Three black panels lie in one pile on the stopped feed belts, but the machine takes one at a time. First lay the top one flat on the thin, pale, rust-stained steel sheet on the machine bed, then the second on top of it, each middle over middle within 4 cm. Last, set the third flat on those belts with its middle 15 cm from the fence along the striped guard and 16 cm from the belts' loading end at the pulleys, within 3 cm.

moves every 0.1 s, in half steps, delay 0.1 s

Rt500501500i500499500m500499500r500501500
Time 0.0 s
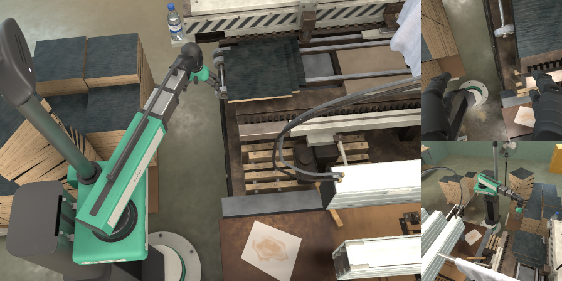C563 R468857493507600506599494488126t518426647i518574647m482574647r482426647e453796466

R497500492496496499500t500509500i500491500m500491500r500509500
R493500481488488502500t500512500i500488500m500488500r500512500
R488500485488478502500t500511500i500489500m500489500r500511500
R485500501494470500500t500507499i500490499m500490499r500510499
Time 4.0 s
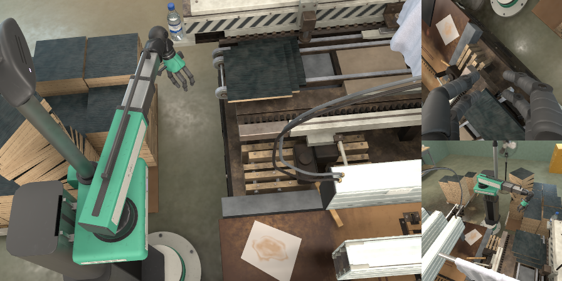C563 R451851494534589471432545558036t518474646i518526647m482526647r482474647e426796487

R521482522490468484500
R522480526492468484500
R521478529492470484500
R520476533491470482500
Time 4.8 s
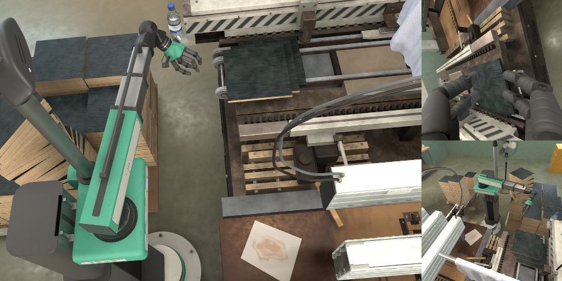C563 R462840509568572483430570517036t518474646i518526647m482526647r482474647e417796494

R513460548497474473500
R512458551497476473500
R507452550498478471500
R503448550499480468500
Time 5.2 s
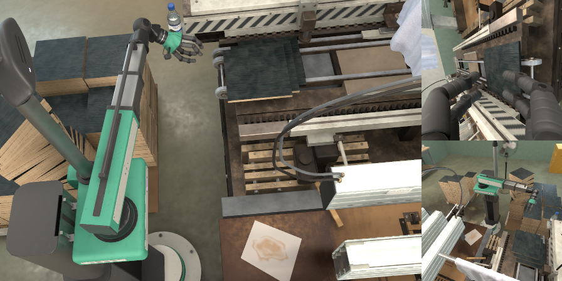C563 R465830520583556496445583503036t518474646i518526647m482526647r482474647e411796498

R502442546501484466500
R499438545501486466500
R494444538502490470500
R494454525502494476500
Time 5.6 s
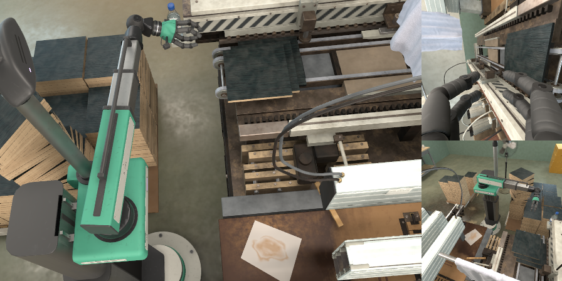C563 R465817530594534505466594498036t518474646i518526647m482526647r482474647e406796502

R496470514501496485500
hold
hold
hold
hold
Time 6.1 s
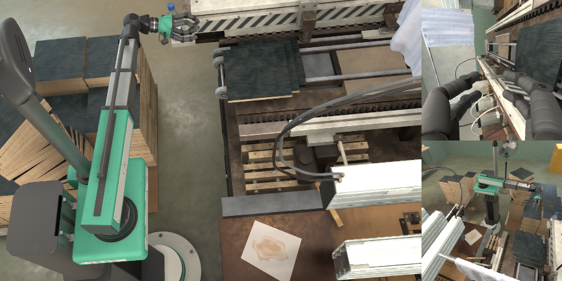C563 R464813532596528507472596498036t518474646i518526647m482526647r482474647e404796503

R500504500
R501510502e500512500
R501518502e500520500
R500526500e500528500
R499532498e499534498
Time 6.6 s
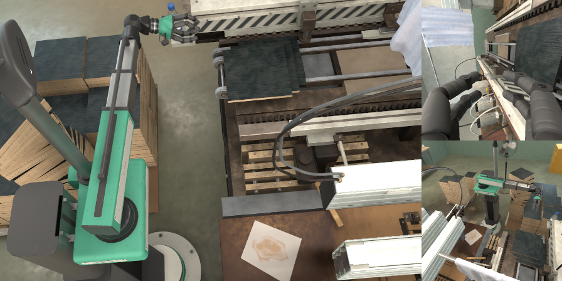C563 R464816532596528507472596498036t518474646i518526647m482526647r482474647e404799503

R500538500e500538500
R500544500e502540499
R500550500e502542499
R500554500e502542499
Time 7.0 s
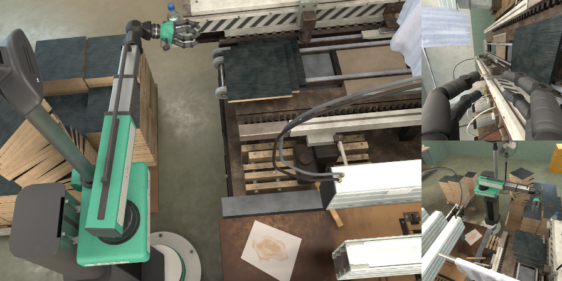C563 R464825532596528507472596498036t518474646i518526647m482526647r482474647e404809503

R500550500e503542501
R500548500e500542500
R500548500e500542500
R500548500e500542500
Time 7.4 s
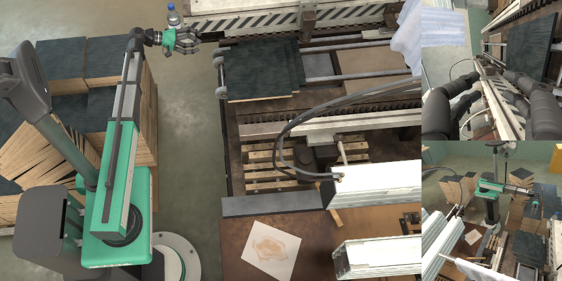C563 R464835532595529507471596498036t518474646i518526647m482526647r482474647e405819503

R500550500501500496500e500542500
R500548500e500542500
R500548500e500542500
R500548500e500542500
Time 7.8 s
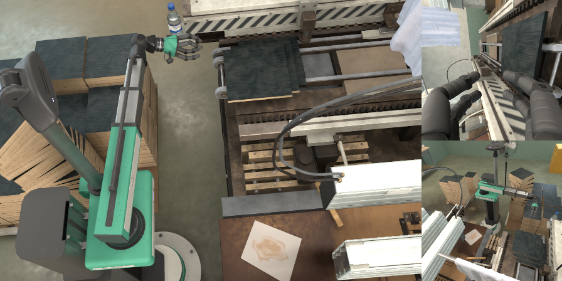C563 R464844532595529507471596498036t518474646i518526647m482526647r482474647e405826503

R500550500e500542500
R500550500e500542500
R500546500e500542500
R500546500e500542500
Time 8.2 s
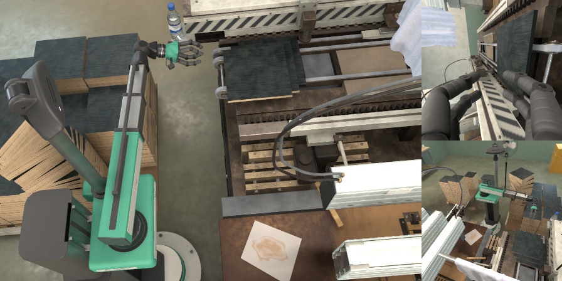C563 R464855532595529507471596498036t518474646i518526647m482526647r482474647e405839503

R500548500e500542500
R500550500e500542500
R500550500e500542500
R500548500e500542500
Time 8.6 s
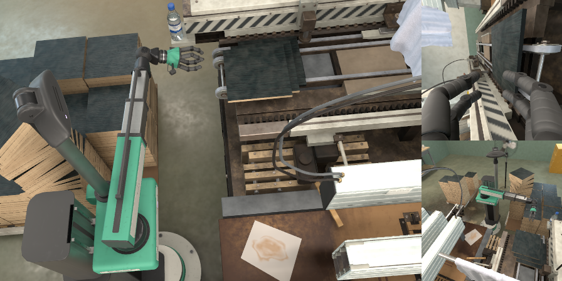C563 R464865532595529507471596498036t518474646i518526647m482526647r482474647e405849503

R500548500e500542500
R500548500e500542500
R500550500e500542500
R500548500e500542500
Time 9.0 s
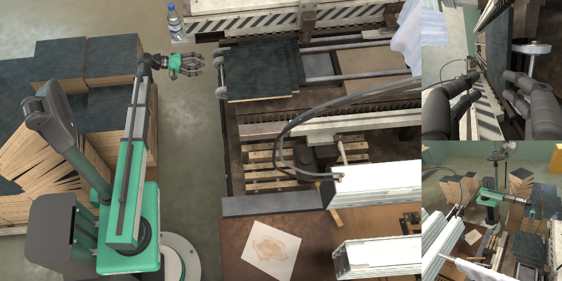C563 R464875532595529507471596498036t518474646i518526647m482526647r482474647e405859503

R500546500e500542500
R500550500e500542500
R500548500e500542500
R500546500e500542500
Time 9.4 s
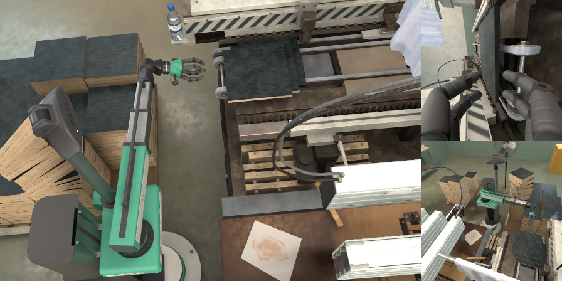C563 R464885532595529507471596498036t518474646i518526647m482526647r482474647e405869503

R500548500e500542500
R500548500e500542500
R500546500e500542500
R500540500e498542501
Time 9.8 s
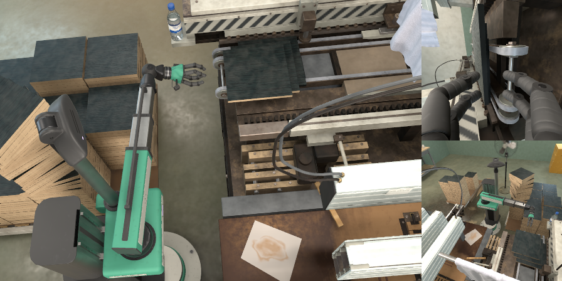C563 R464894532595529507471596498036t518474646i518526647m482526647r482474647e405876503

R500532500e498538501
R500524500e500526500
R500514500e500514500
R500508500e500506500
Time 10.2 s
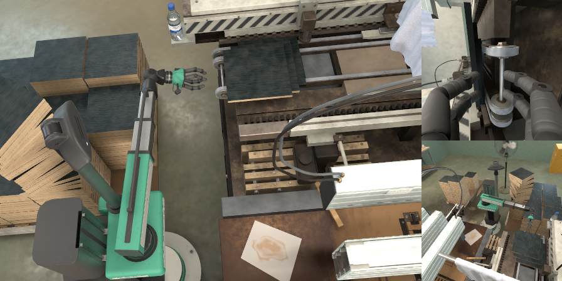C563 R465902532596527507473596498036t518474646i518526647m482526647r482474647e404885503

hold
R500500500
hold
hold
R515494501501500497500
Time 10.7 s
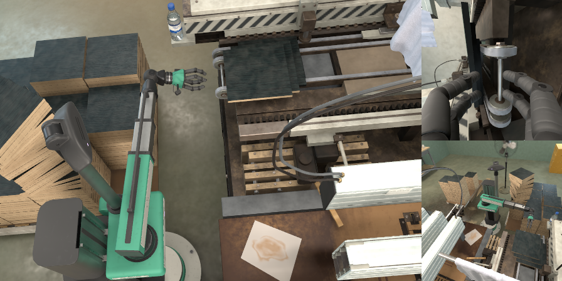C563 R465902532596527507473596498036t518474646i518526647m482526647r482474647e404885503

R531486504500500494500
R549480506501500491500
R561478506500500489500
R565480504500500489500
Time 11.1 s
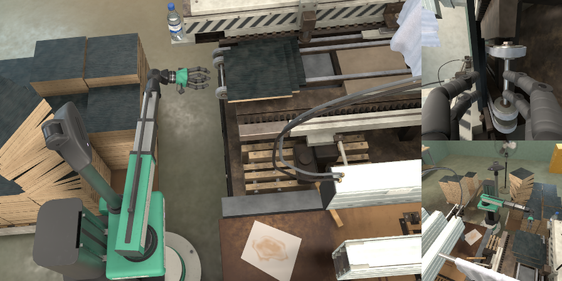C563 R473899533597522507478598499036t518474646i518526647m482526647r482474647e412885504

R561484506501500491500
R560488506
R559494504
R554496504499500498500
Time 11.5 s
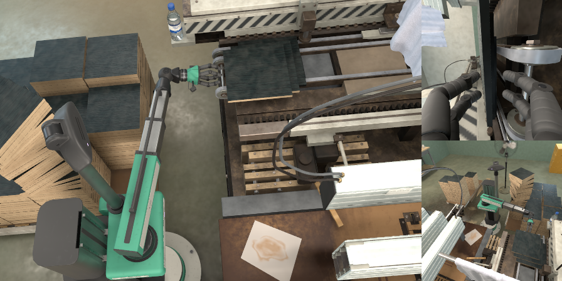C563 R487896534598517507483599499036t518474646i518526647m482526647r482474647e424885505

R548496504
R537498504
R526498501
R511500500
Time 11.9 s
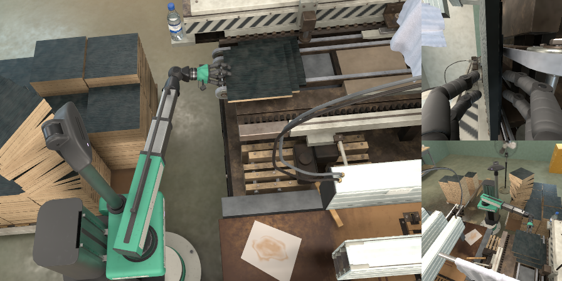C563 R497895535598516506484599499036t518474646i518526647m482526647r482474647e431885506

hold
R500500500
hold
Rt500504500i500495500m500495500r500505500
hold
Rt500504500i500494500m500494500r500506500
